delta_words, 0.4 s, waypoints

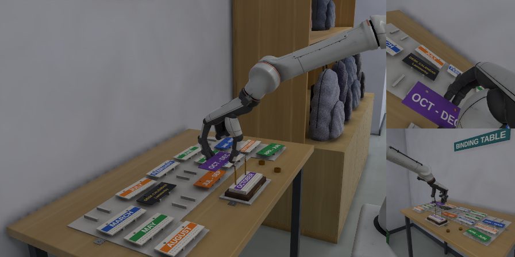R 67 421 1055, -3 100 -1, -86 -2 51, 54, tips 21 28 176, 34 104 178, 9 104 178, -14 61 79, -31 59 72. Base. Camera 542, -1 30 95, 100 5 0

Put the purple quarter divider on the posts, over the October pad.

R right 92 down 10 away 28 tipright 1 close 15t501506499i499497499m500497499r500500500l501499500 B500500500
